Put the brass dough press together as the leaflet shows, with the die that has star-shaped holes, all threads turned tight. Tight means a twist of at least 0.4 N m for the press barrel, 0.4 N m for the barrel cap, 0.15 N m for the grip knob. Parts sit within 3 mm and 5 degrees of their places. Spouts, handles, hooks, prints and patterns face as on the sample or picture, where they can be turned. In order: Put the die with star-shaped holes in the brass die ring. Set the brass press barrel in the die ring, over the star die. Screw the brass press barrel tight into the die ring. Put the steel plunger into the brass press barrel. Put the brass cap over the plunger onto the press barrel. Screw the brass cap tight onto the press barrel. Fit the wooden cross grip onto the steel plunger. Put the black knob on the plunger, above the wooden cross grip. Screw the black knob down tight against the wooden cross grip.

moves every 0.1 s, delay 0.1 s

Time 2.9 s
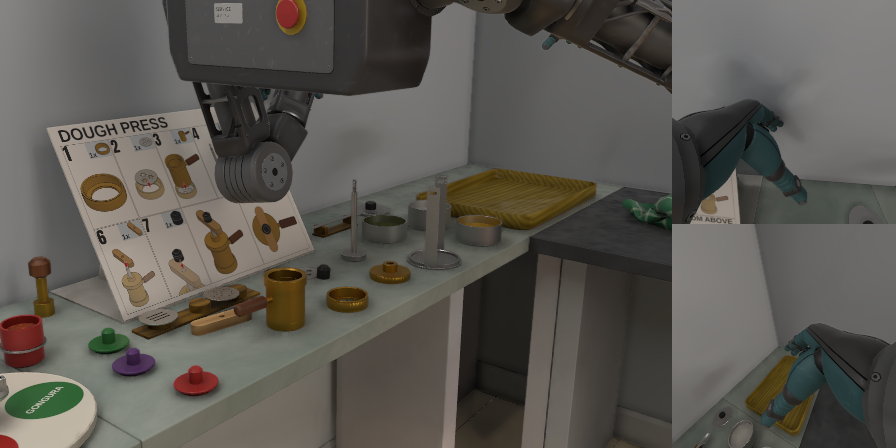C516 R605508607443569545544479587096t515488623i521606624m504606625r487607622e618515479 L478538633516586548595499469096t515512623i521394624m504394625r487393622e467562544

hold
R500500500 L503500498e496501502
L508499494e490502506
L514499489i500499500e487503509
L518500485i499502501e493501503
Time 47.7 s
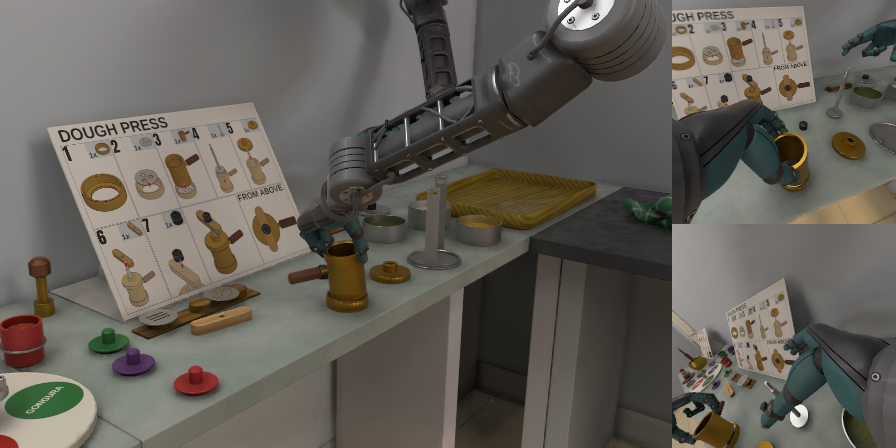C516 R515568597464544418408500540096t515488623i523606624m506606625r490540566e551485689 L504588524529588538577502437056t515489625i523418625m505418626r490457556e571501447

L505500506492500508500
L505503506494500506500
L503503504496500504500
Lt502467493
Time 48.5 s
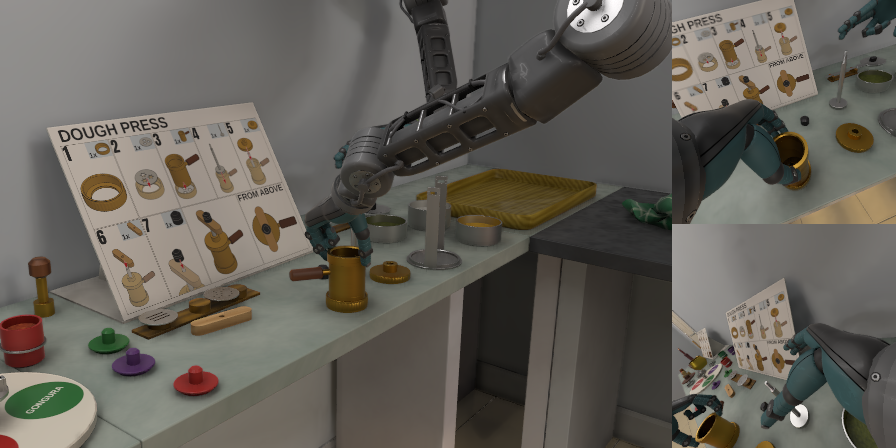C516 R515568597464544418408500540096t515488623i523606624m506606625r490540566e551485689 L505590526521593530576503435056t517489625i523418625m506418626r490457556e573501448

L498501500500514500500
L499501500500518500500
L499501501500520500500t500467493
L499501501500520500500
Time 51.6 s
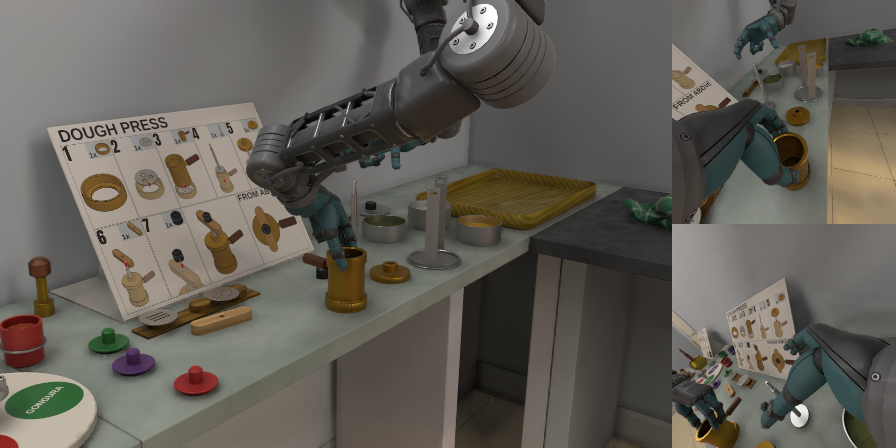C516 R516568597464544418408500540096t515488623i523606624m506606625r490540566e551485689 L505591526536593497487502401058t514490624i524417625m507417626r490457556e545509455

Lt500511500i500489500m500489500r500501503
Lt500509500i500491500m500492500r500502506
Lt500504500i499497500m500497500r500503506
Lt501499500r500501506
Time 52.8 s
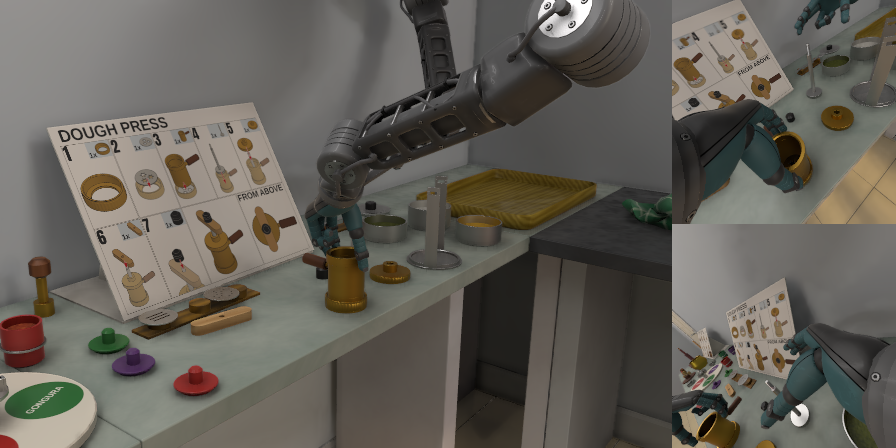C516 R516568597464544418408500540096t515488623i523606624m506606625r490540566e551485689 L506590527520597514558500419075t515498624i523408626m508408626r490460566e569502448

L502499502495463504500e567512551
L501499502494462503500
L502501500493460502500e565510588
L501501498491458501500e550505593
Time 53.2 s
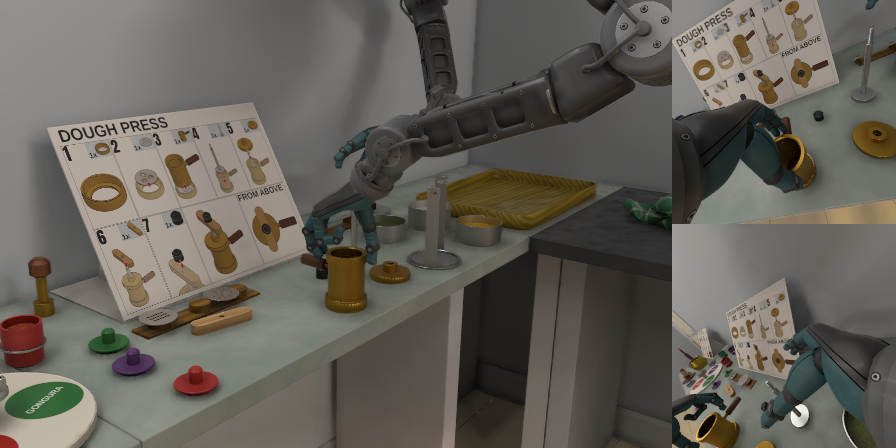C516 R516568597464544418408500540096t515488623i523606624m506606625r490540566e551485689 L505589528505599515591501459075t515498624i523408626m507408626r490460566e594506466

L501501498491456500500e534500593
L500500499491453499500e518499590
L500501500491450497500e502501578
L499500501494447497500e487507557
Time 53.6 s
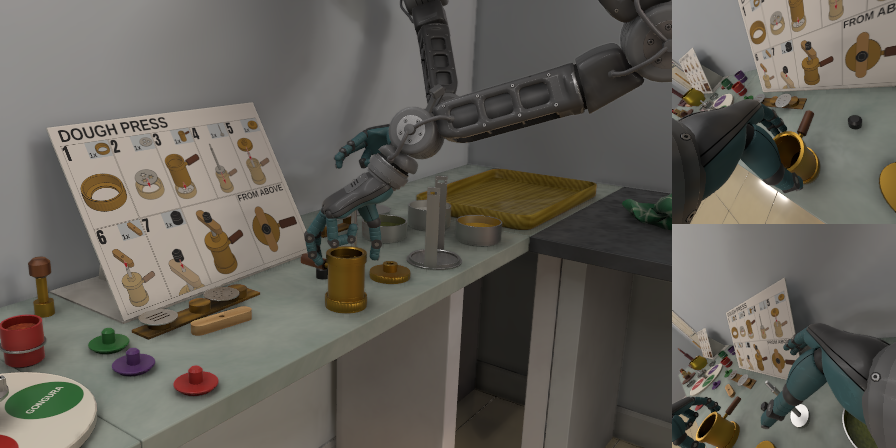C516 R516568597464544418408500540096t515488623i523606624m506606625r490540566e551485689 L504589526499600506598500520075t515498624i523408626m507408626r490460566e609507503

L498499501496444499500e476514535
L498499500497443500500e468520520
L499499500498443500500e460523513
L499500501499443500500e455524509
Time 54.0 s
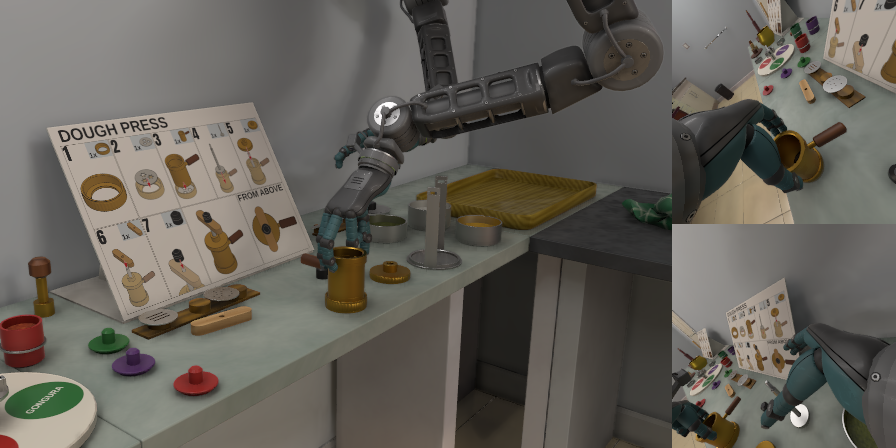C516 R516568597464544418408500540096t515488623i523606624m506606625r490540566e551485689 L504590525500600501556500583075t515498624i523408626m507408626r490460566e601511519

L500500502499443499500e453523507
L500499503499452499500e458518504
L500499503499464499500e468512502
L500500502500479499500
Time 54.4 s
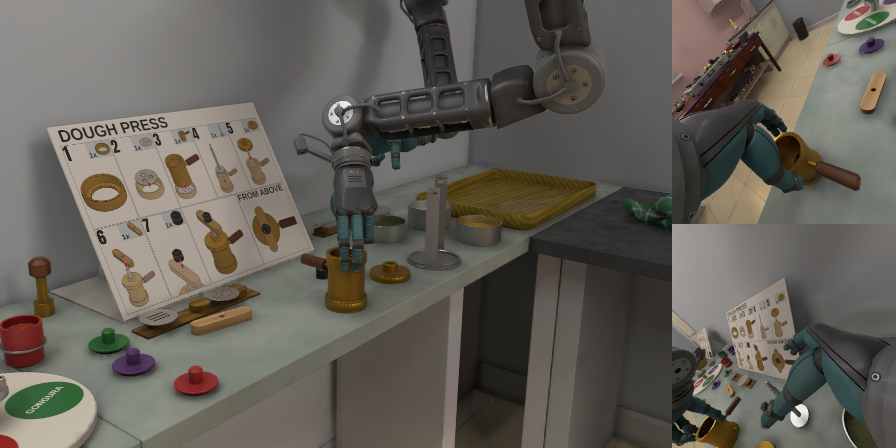C516 R515568597464544418408500540096t515488623i523606624m506606625r490540566e551485689 L504590526499600500477500597075t515498624i523408626m507408626r490460566e582521522

L500500501e491503501
hold
L500500500500500499500
hold
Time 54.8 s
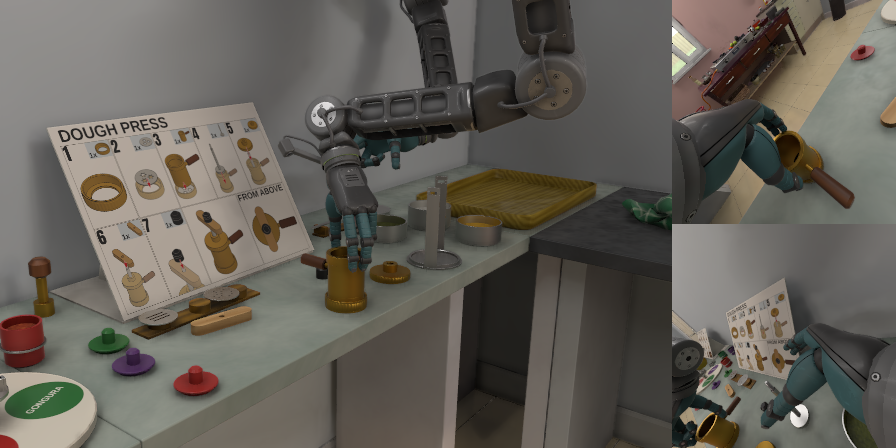C516 R516568597464544418408500540096t515488623i523606624m506606625r490540566e551485689 L504590526499600500464500593075t515498624i523408626m507408626r490460566e580521522

Lt500496500i500503500m500503500
Lt500495500i500504500m500505500
Lt500495500i500504500
Lt500495500i500504500m500505500
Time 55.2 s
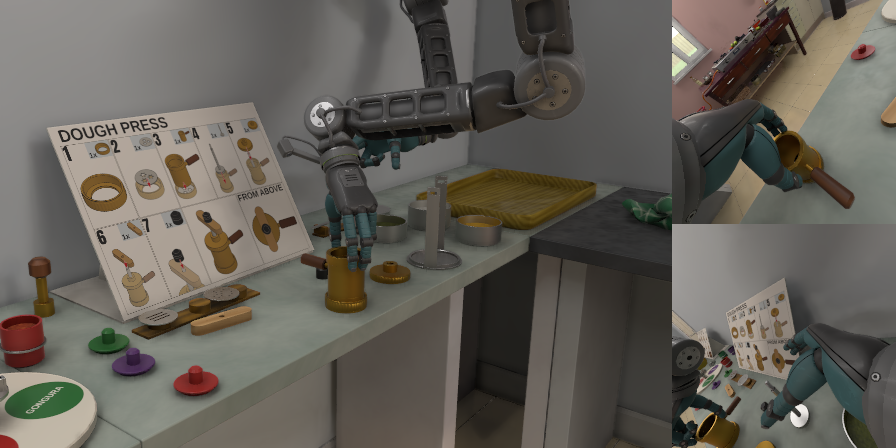C516 R516568597464544418408500540096t515488623i523606624m506606625r490540566e551485689 L504590526500600500464500593069t515495624i523411626m507411626r490460566e579521522

Lt500495500i500504500m500505500
Lt500496500i500504500m500505500
Lt500501500i500504500m500500499
Lt499500500i500499500m500501499
Lt500489500i500504500m500506499r500500499
Lt501477497i500510499m500512498r500500497
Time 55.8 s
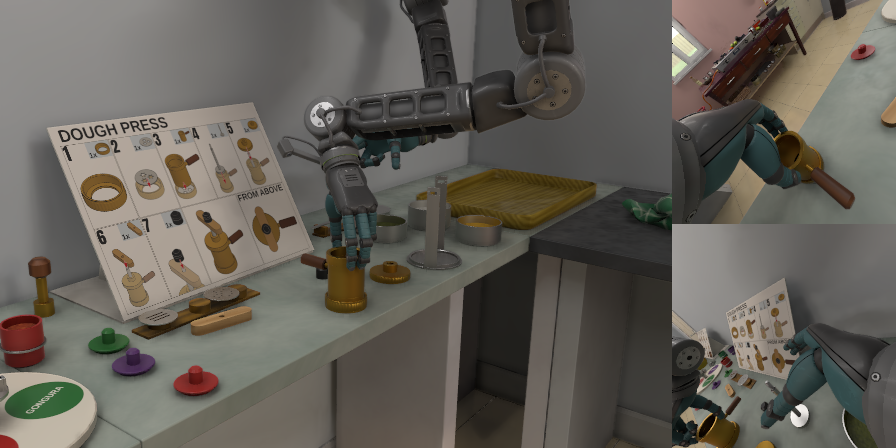C516 R516568597464544418408500540096t515488623i523606624m506606625r490540566e551485689 L504590526500600500464500593060t515491624i523416626m506416625r490460566e579521522

Lt502467493i499516498m499517496
L500501500500502500500r500500497
L500503499500506500500t502467493i499517498m500518496r500500497e500503487
L500503499500514500500t502468493e501505473
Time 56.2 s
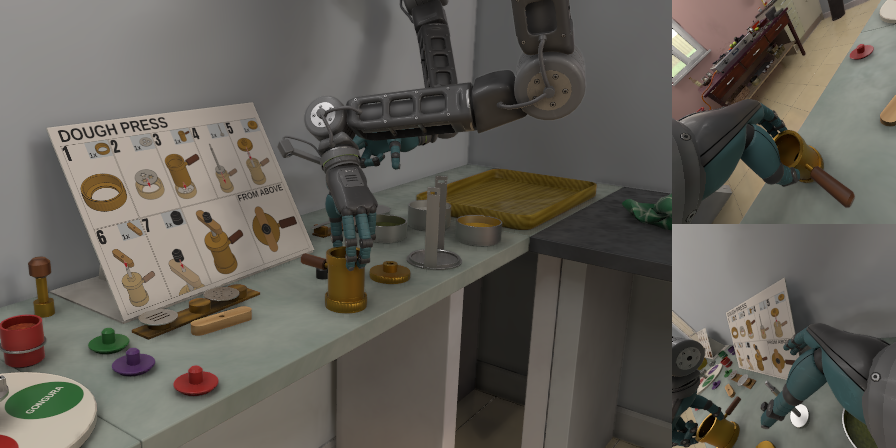C516 R516568597464544418408500540096t515488623i523606624m506606625r490540566e551485689 L504590526500600500466500594056t515488624i523417625m506417625r490460562e579521522

L500503499500523500500r500500497
L499503499500536500500e510500457
L500503500501548500500r500499497
L500503499501555500500e516491442
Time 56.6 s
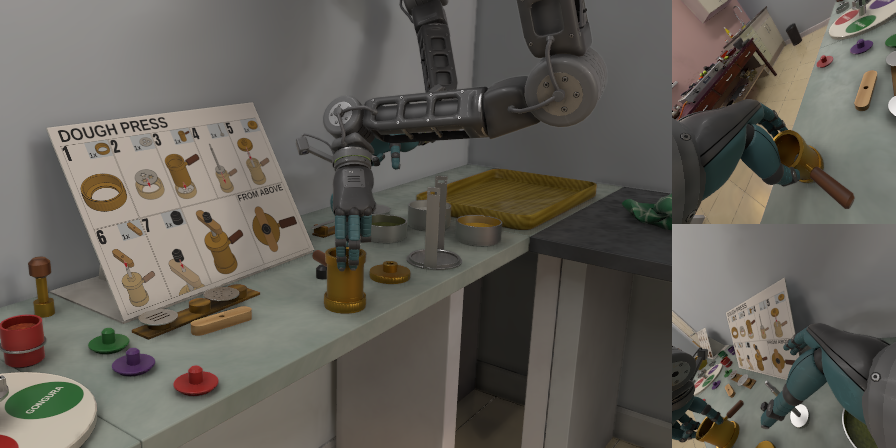C516 R515568597464544418408500540096t515488623i523606624m506606625r490540566e551485689 L504590526499600500514500599056t515488624i524417625m506417625r490459558e583522503

L501503500501557499500
L501503501500557499500r500499499
L501503501501557499500e495481430
L501503501501557499500
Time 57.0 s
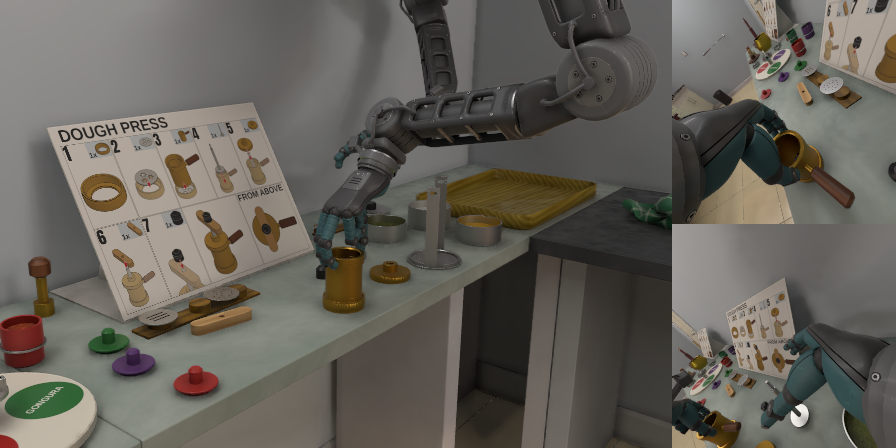C516 R516568597464544418408500540096t515488623i523606624m506606625r490540566e551485689 L504590527500600500581501559056t516489624i524417625m506418625r490458557e586516478

L502503501501557499500i498517498r500499499
L502503500501557499500e474471440
L502503501501557499500
L502503500501554498500
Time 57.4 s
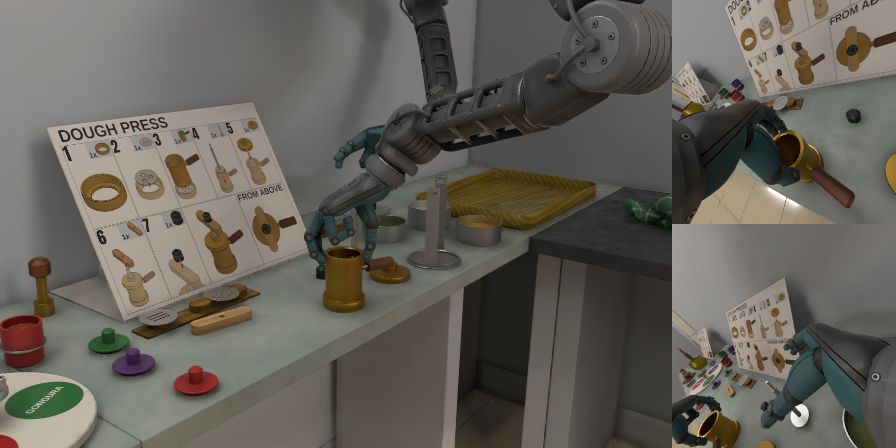C516 R516568597464544418408500540096t515488623i523606624m506606625r490540566e551485689 L505590527499600500600501493056t516489624i524417625m506418625r490457556e580508459

L502503500501550498500e456475463
L502503500500546498500
L503503500500542498500e454480478
L503504500500539498500e456482485
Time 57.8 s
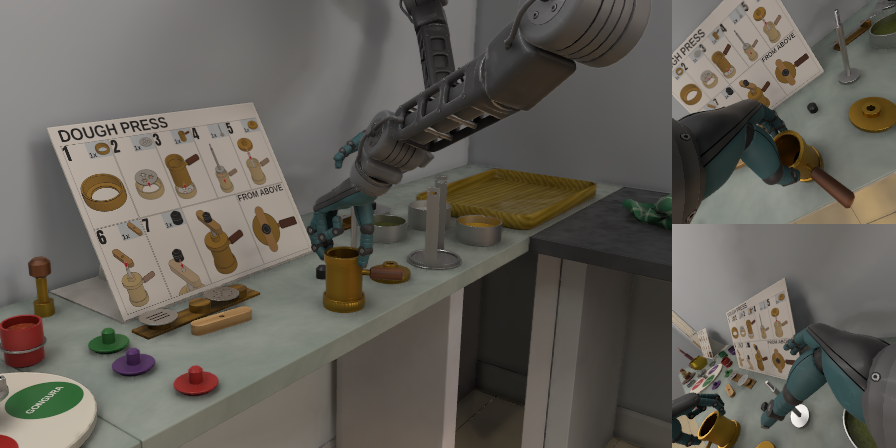C516 R515568597464544418408500540096t515488623i523606624m506606625r490540566e551485689 L505590527499600500567500426056t515489624i524418625m506418625r490457556e559496441

L503503500500538498500e454483490
L502503499500537499500e451484494
L502503499500536499500e448484498
L502503499500536498500
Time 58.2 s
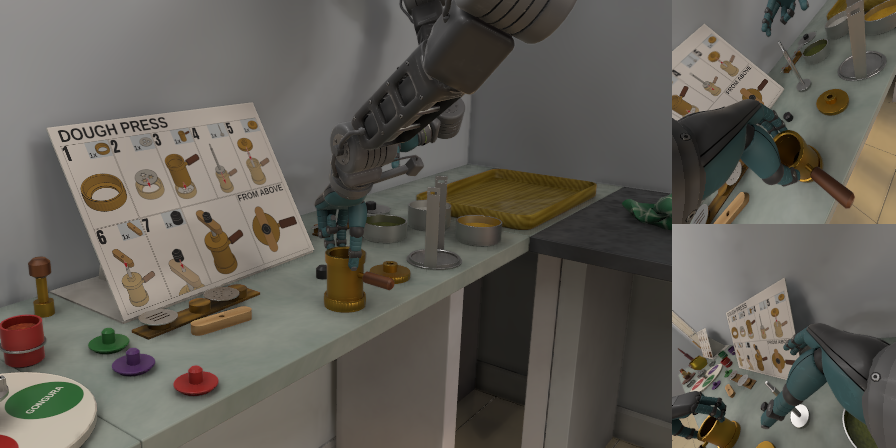C516 R515568597464544418408500540096t515488623i523606624m506606625r490540566e551485689 L506591527499600501528501404056t515489624i524417625m506418625r490457556e545491438

L502503499499537498500e444483509
L501503498499539499500
L502503498500542499500
L502503498500548499500
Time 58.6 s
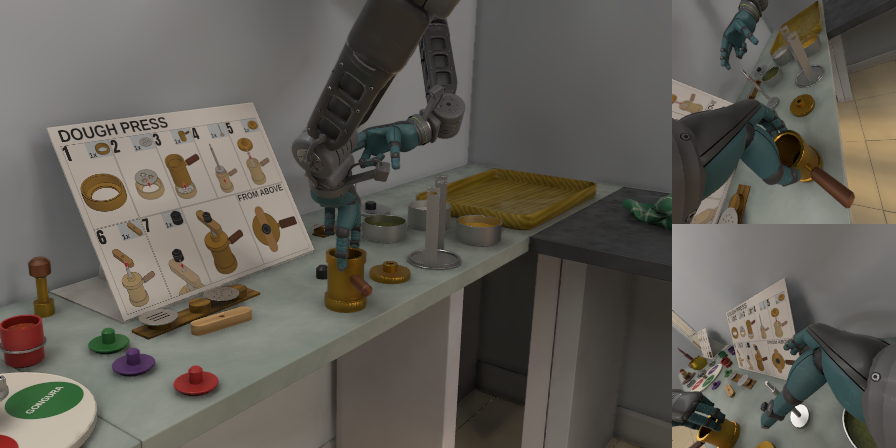C516 R515568597464544418408500540096t515488623i523606624m506606625r490540566e551485689 L506591527500600501468500405056t515489624i524418625m506418625r490457556e521484442

L502503498499554499500
L501503499499557500500e458504535
L501503499499557500500
L501503499499557499500e461502542
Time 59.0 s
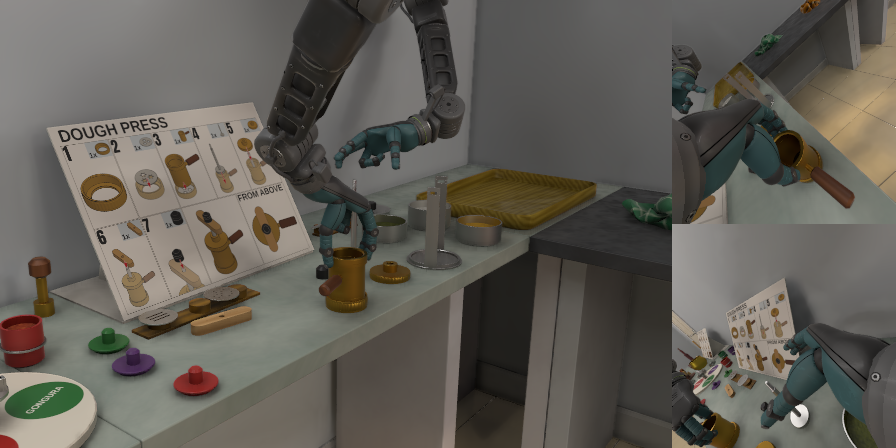C516 R515568597464544418408500540096t515488623i523606624m506606625r490540566e551485689 L507591526499600500416500446056t515489624i524418625m506418625r490457556e510486450

L501503499499557499500
L500503498499557500500
L500503498499557500500e480505539
L500504497499557500500e492512531
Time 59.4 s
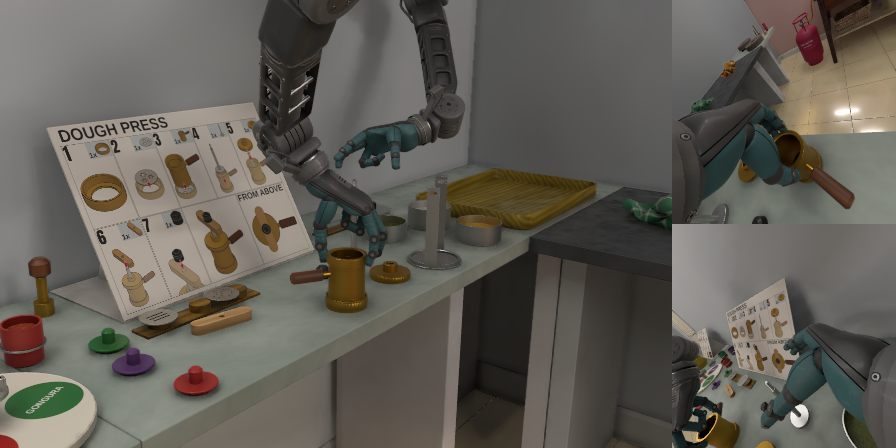C516 R515568597464544418408500540096t515488623i523606624m506606625r490540566e551485689 L507592526500600500405500532056t515489624i524418625m506418625r490457556e494486470

L500504497499557500500e505521521
L501504497499557500500e514527512
L500503498499553500500e514523507
L500503500499542500500
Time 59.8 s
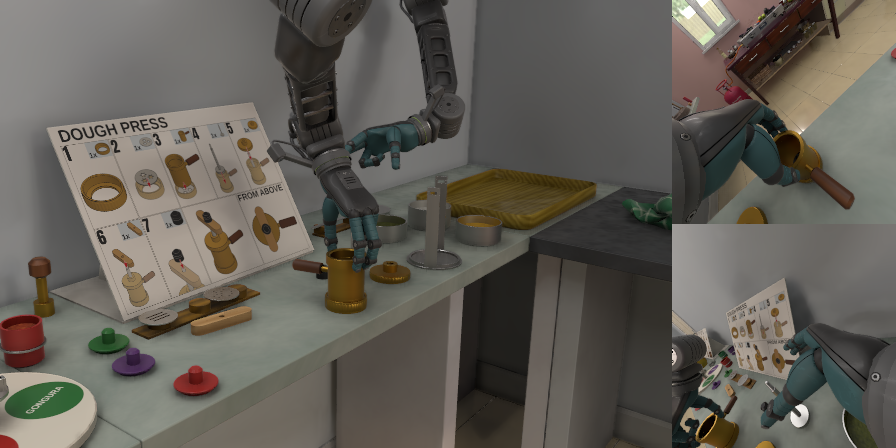C516 R515568597464544418408500540096t515488623i523606624m506606625r490540566e551485689 L507592525500600500448500586056t515489624i524418625m506418625r490457556e496493476

L500503500500529500500
L500503500500515500500
hold
hold
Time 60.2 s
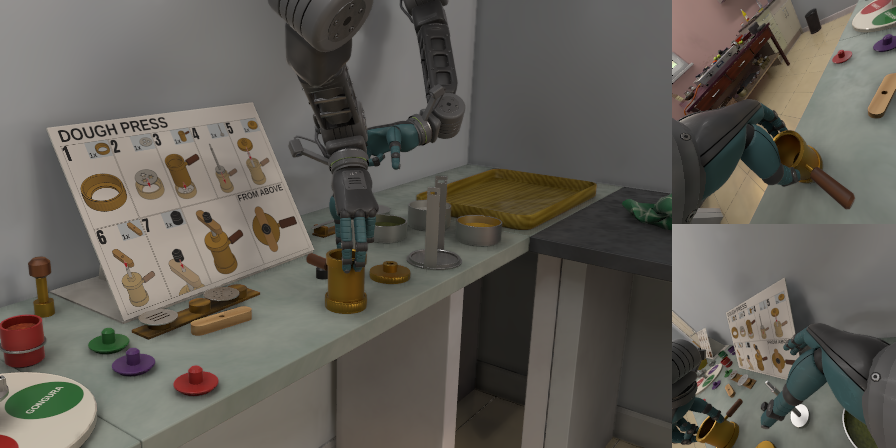C516 R516568597464544418408500540096t515488623i523606624m506606625r490540566e551485689 L507592525500600500481500598056t515489624i524418625m506418625r490457556e496494478

L500500500
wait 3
Lt500476496i498511499m500511498
Lt500493500i500503500m500503500
Lt500501500i500499500m500499500
Lt500503500i500497500m500497500
Lt500506500i500495500m500495500
Lt500510500i500489500m500489500r500502505
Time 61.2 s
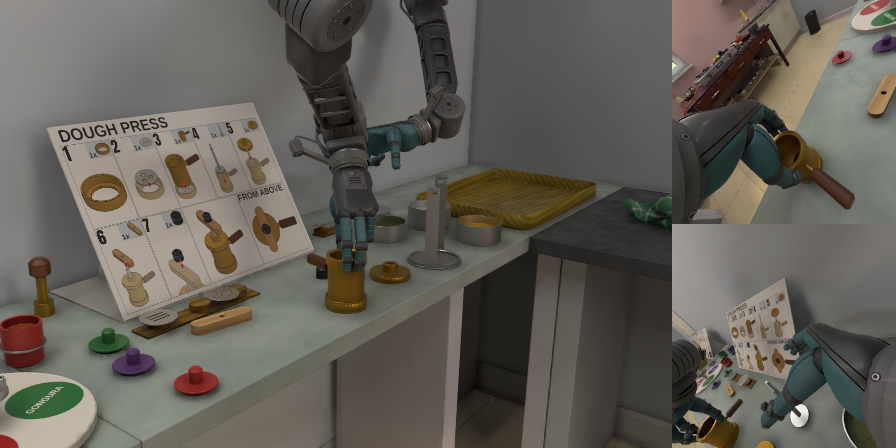C516 R516568597464544418408500540096t515488623i523606624m506606625r490540566e551485689 L507592525500600500481500598062t515492624i524415625m506415625r490457556e496494478

Lt500507500i500494500m500493500r500501505
Lt500502500m500497500r500501505
L500500500500497500500m500501500r500501505
L500499500500488500500r500501505
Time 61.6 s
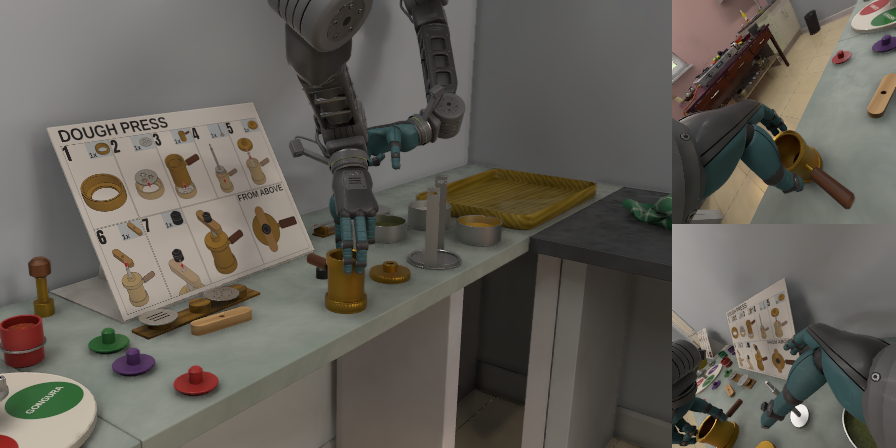C516 R516568597464544418408500540096t515488623i523606624m506606625r490540566e551485689 L507592525500600500480500598076t515499624i524408625m506408625r490459562e496494478

L500499500500476500500t500499500
L499499500500461500500
L499499500500450501500
L500498500500444501500
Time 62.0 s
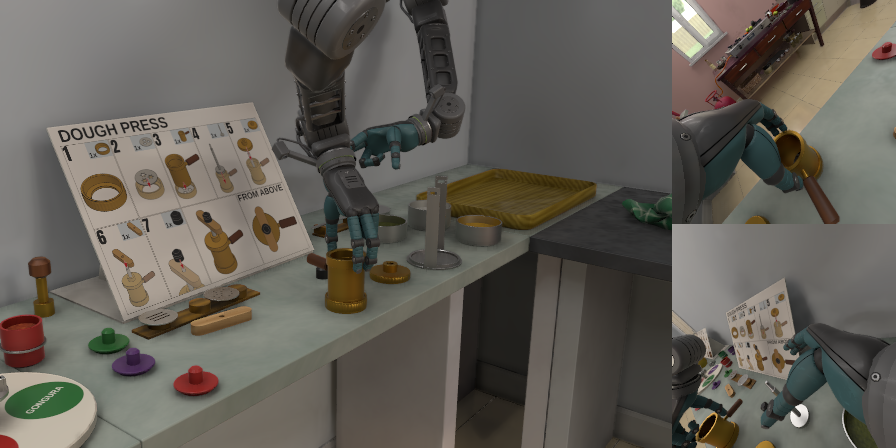C516 R515568597464544418408500540096t515488623i523606624m506606625r490540566e551485689 L506591525500600500435500576075t515498624i524408625m506408625r490459566e502497472

R501500499 L500498500500444500500
L500499500500444500500
L500500500500444500500
L500500500500444501500e533499468
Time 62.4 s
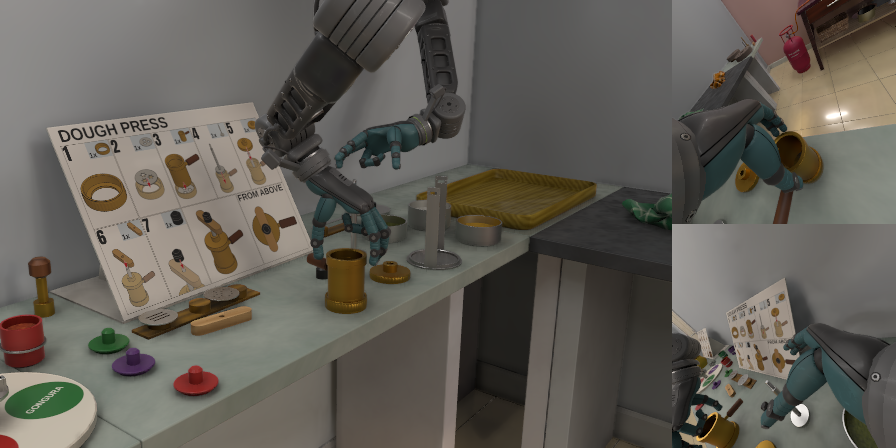C516 R516568597464544418408500540096t515488623i523606624m506606625r490540566e551485689 L506591526500600499401500514075t515498624i524408625m506408625r490459566e510499464

L500500500500444501500
L499500500501445501500
L500501500501445501500
L500500501500444501500
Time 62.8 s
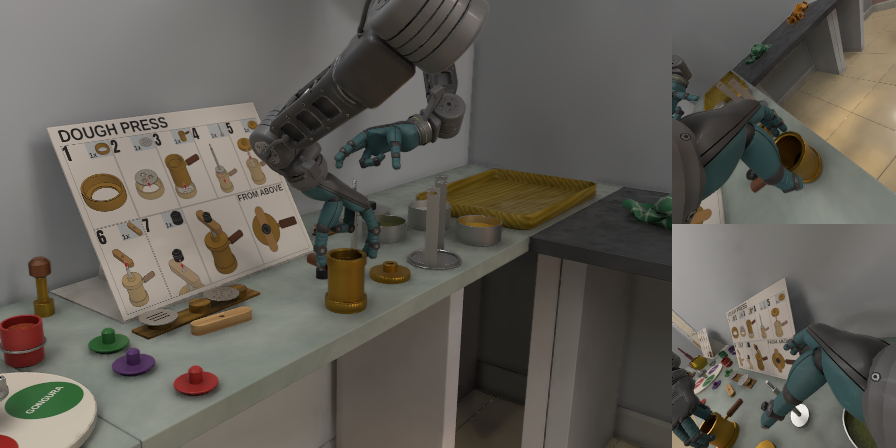C516 R516568597464544418408500540096t515488623i523606624m506606625r490540566e551485689 L506591526500600499427500431075t515498624i524408625m506408625r490459566e530498449

L500500501500444501500e542491477
L500500501500447501500
L501500500500449501500
L501500501500453501500
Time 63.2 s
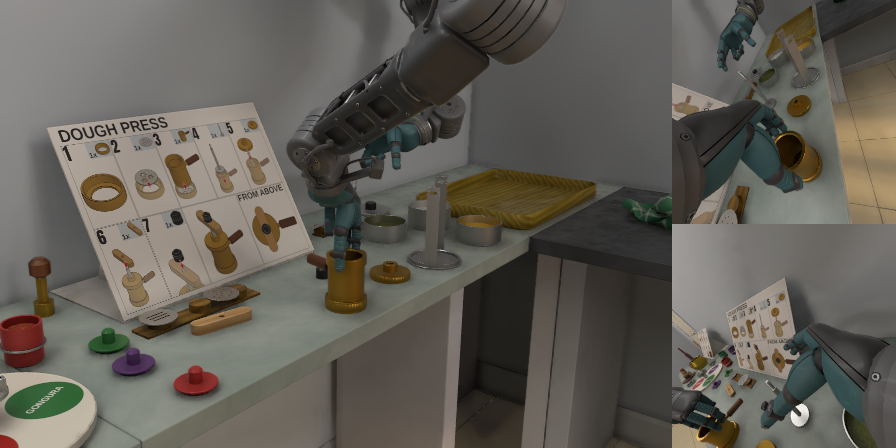C516 R516568597464544418408500540096t515488623i523606624m506606625r490540566e551485689 L506590526501600499497499400075t515498624i524408625m506408625r490459566e546495441

L501500502500456502500
L500500503500459502500
L501499503500460501500
L501500501500461501500
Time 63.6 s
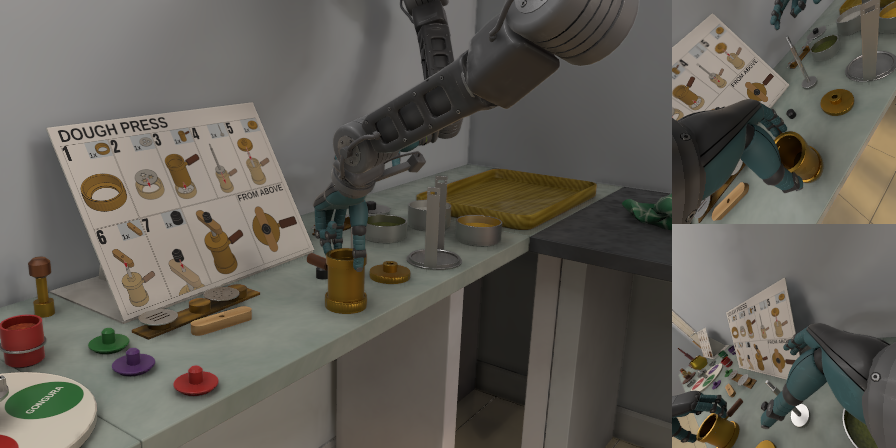C516 R516568597464544418408500540096t515488623i523606624m506606625r490540566e551485689 L505590527501600500554499416075t515498624i524408625m506408625r490459566e565498443

L500500500499460501500e550515527
L499500501499457501500e551517537
L498499502499454502500
L500500501499450501500e560520571
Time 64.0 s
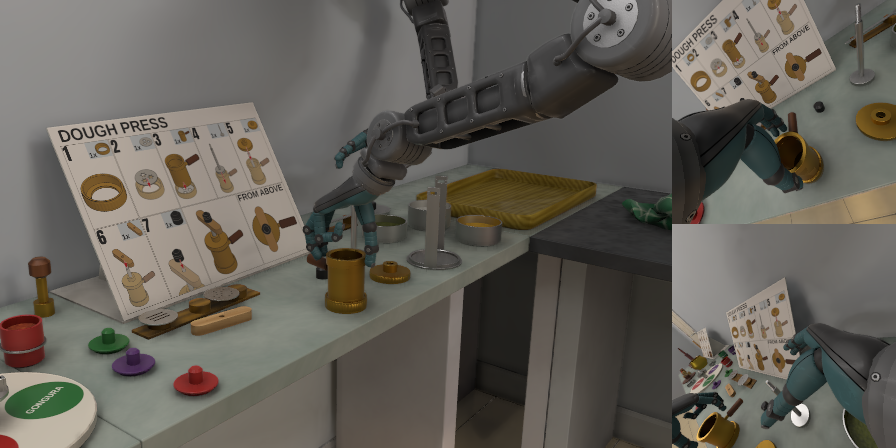C516 R516568597464544418408500540096t515488623i523606624m506606625r490540566e551485689 L504590526501600501592500462075t515498624i524408625m506408625r490459566e586505458

L501500500498446501500e554518585
L500500499498443501500
L500499499498443500500
L501499500498443500500e505510581
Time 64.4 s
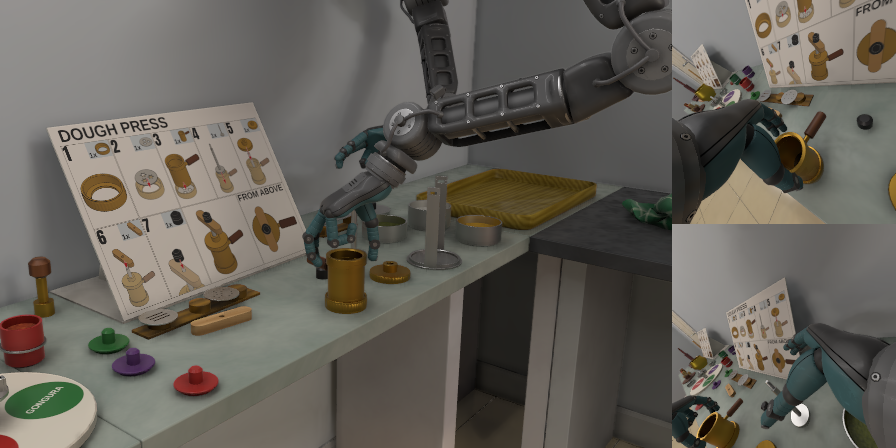C516 R516568597464544418408500540096t515488623i523606624m506606625r490540566e551486689 L504590525500600502596500529075t515498624i524408625m506408625r490459566e601510484

L500499500498443500500e482515550
L498499500498443501500e467521527
L498498501498443500500e458524518
L499498503498443500500e459520528
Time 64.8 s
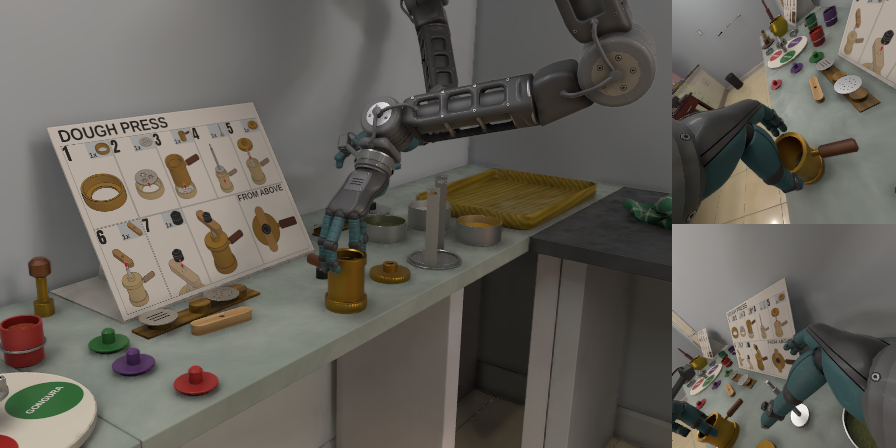C516 R516568597464544418408500540096t515488623i523606624m506606625r490540566e551485688 L504590524499600501536499593075t515498624i524408625m506408625r490459566e593517509

L499498503498445499500e463512538
L500499504499454499500e468508530
L500499503499465499500e473507513
L500499501499480499500
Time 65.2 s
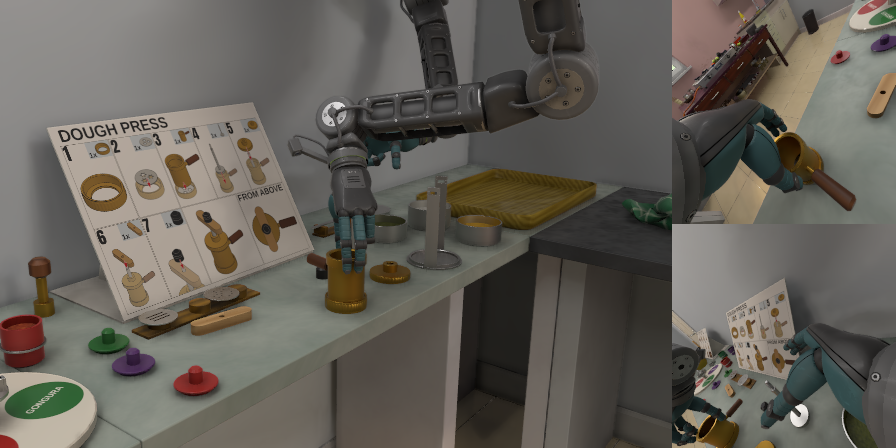C516 R516568597464544418408500540096t515488623i523606624m506606625r490540566e551485688 L504590525499600500471500596075t515498624i524408625m506408625r490459566e581521519

hold
hold
hold
L499499500
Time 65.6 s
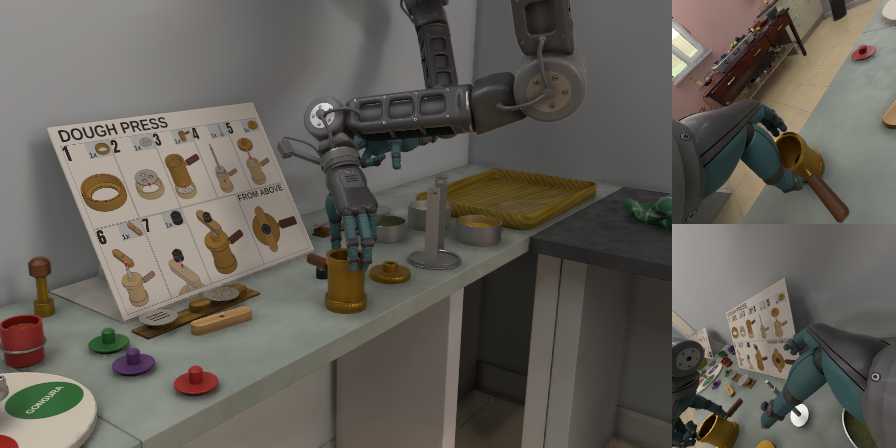C516 R516568597464544418408500540096t515488623i523606624m506606625r490540566e551485688 L504590525500600500465500593075t515498624i524408625m506408625r490459566e579522520

hold
hold
L499499500
hold
hold
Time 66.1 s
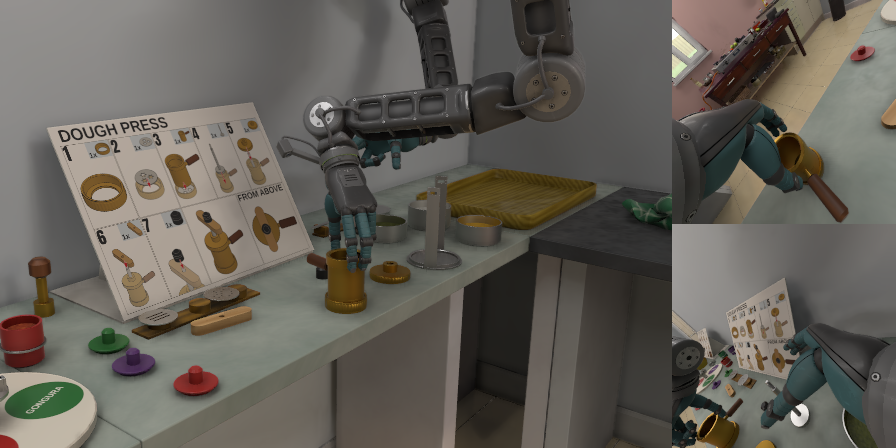C516 R516568597464544418408500540096t515488623i523606624m506606625r490540566e551485688 L504589525500600500465500594075t515498624i524408625m506408625r490459566e579522520

hold
Lt500495500i500505500m500505500
hold
Lt500495500i500505500m500505500
Lt500495500i500505500m500505500
Lt500495500i500505500m500505500
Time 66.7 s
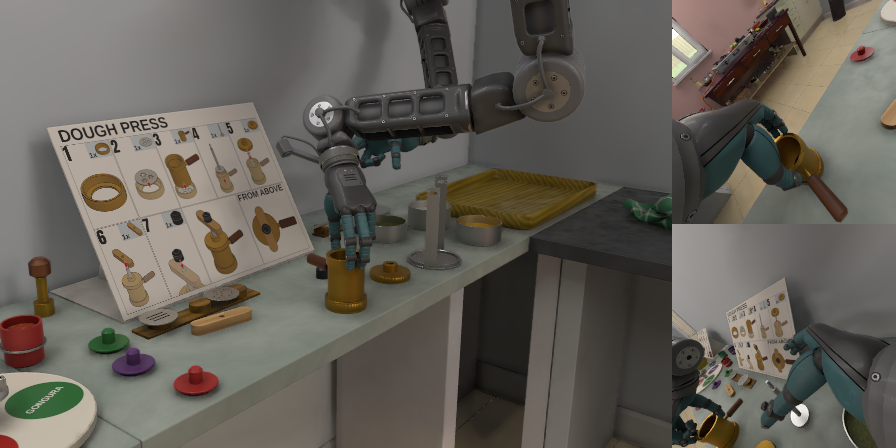C516 R516568597464544418408500540096t515488623i523606624m506606625r490540566e551485688 L504589525500600500465500594065t515493624i524414625m506414625r490459566e579522520

Lt500501500i500505500m500505500
Lt500501500i500505500m501500500
Lt500495500i500502500m500502500
Lt501480499i499506500m500507499r500500498
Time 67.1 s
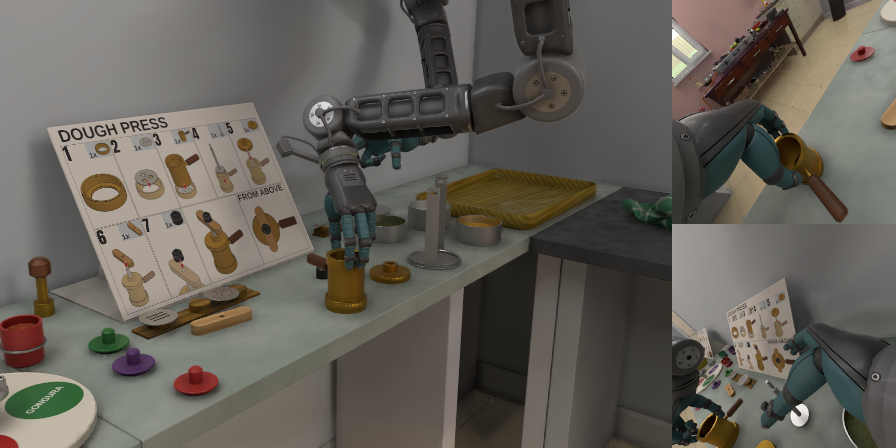C516 R516568597464544418408500540096t515488623i523606624m506606625r490540566e551485688 L504589525500600500465500594061t515493624i524419626m507417625r490459566e579522520

Lt502469496i499511499m499513498r500500497
L500501500500501501500t502466494i499515498m500515497r500500497
L500503499500504500500t502467493i499517497m500517496r500500497
R500500500 L500504499500510500500r500500497
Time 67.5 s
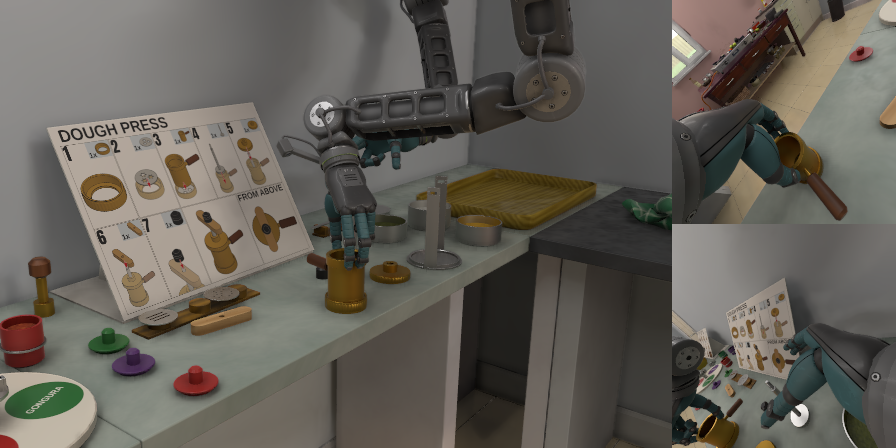C516 R516568597464544418408500540096t515488623i523606624m506606625r490540566e551485688 L504590525500600500467500594056t515490624i524419625m506418625r490459562e579522519

L499504499500518500500t502467493r500500497e506502479
L500504500501529500500r500499497e510501467
L500504500501542500500e514499453
L500504501501551500500i498516498r500499498e514495442
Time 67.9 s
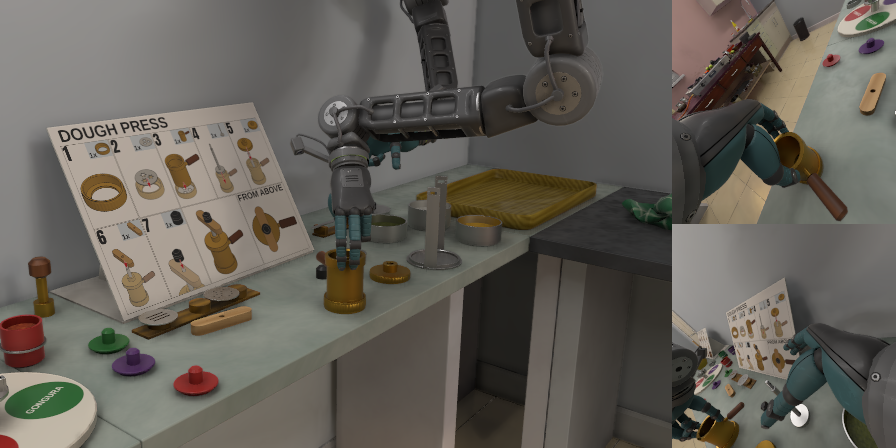C516 R516568597464544418408500540096t515488623i523606624m506606625r490540566e551485689 L504590525499600500505500600056t515490624i524419625m506418625r490459558e583522507

L501504501501555499500e510491436
L500504501501556499500r500499498e505487434
L501504501501556499500e499483433
L501504501501555500500e492479433
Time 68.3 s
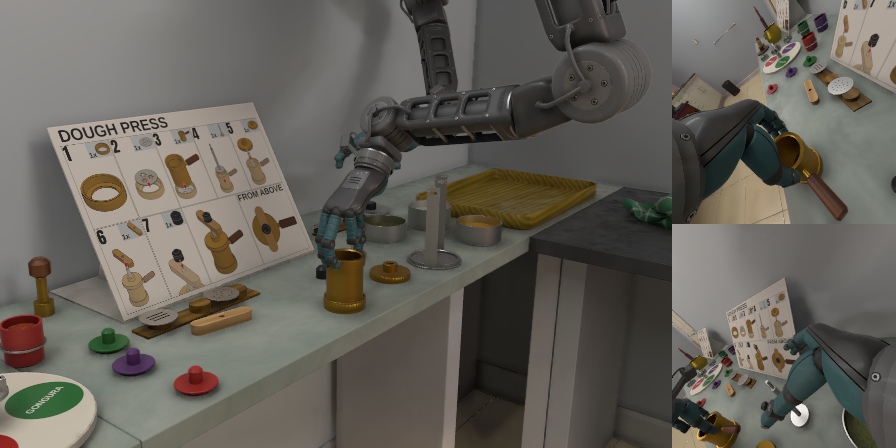C516 R516568597464544418408500540096t515488623i523606624m506606625r490540566e551485689 L504590526500600500567500574056t515490624i524419625m506419625r490458556e586519488

L501504501501555499500e485476436
L501504502501555499500e479473440
L501504502501555499500e473472445
L502504501501554499500e468472452
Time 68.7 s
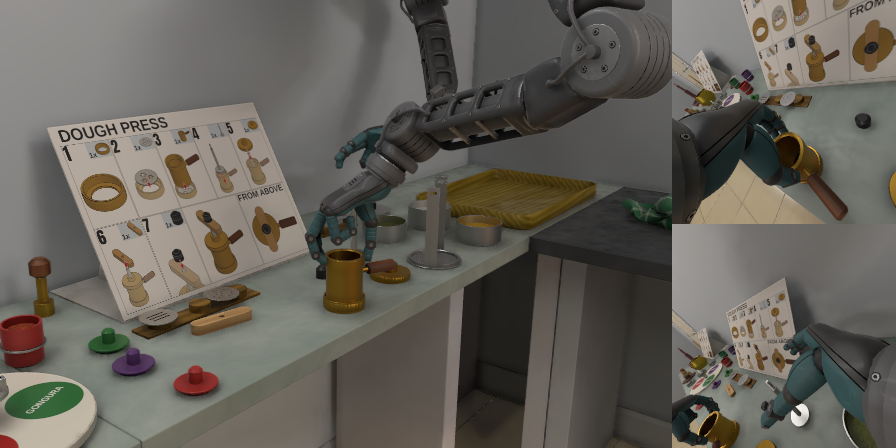C516 R516568597464544418408500540096t515488623i523606624m506606625r490540566e551485689 L504590527499600500600501506056t515490624i524419625m506419625r490457556e581510462

L503503500501553498500e462473458
L503503500500550498500
L503504500500545498500
L503504500500542498500e455481481
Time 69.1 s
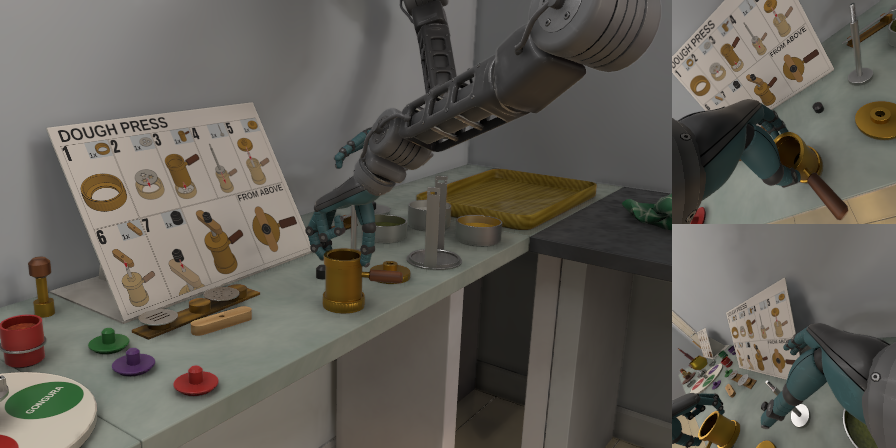C516 R516568597464544418408500540096t515488623i523606624m506606625r490540566e551485689 L505590527499600500579500438056t515490624i524419625m506419625r490457556e567499444

L503503499500539498500e455483487
L503503499500537498500e455485492
L502503500500535498500e450484496
L502503501500535498500
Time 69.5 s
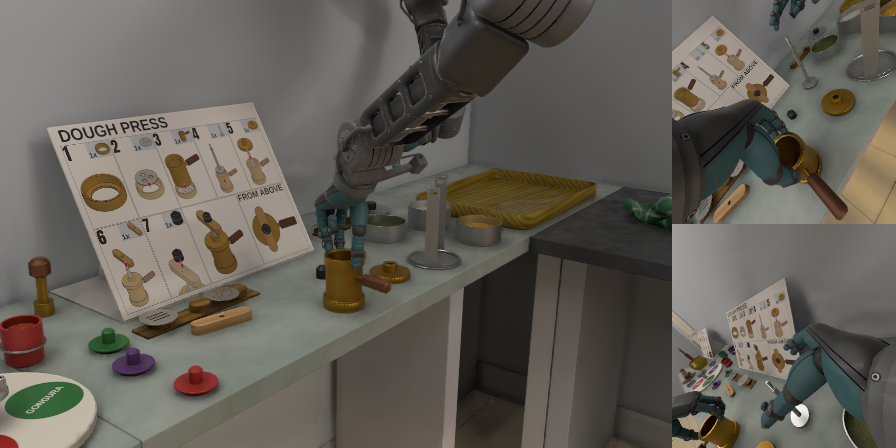C516 R516568597464544418408500540096t515488623i523606624m506606625r490540566e551485689 L506590527499600500530501405056t515490624i524419625m506419625r490457556e544490438

L502503500500536499500
L501502499499538499500e443483511
L501503497499541499500
L502503498499547499500
